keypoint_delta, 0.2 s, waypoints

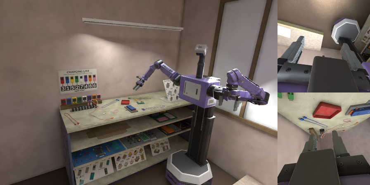R -27 596 2026, -61 64 -46, 60 0 -80, 42. L 613 403 1032, 0 100 0, -52 0 85, 94. Base. Camera 753, 1 30 95, 100 -4 0

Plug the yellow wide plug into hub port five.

R499500499500501501500501501 L499500499500501500500501500 B469500500
